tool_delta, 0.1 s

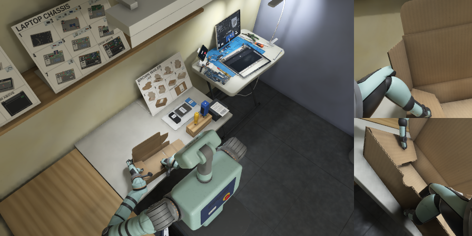R -54 1583 759, 8 99 -8, -71 12 69, 0, tips 14 26 103, 17 35 103, 4 35 101. L -232 1513 750, 15 71 69, 78 34 -53, 77, tips 13 5 104, 18 -80 107, 3 -89 105. Base. Camera 1597, 1 81 59, 100 -1 0

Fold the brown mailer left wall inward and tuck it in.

R499499511501500500500t504535481i497479486m500494496 L501505496517492496482t500485501i500496499m500512500 B500500500
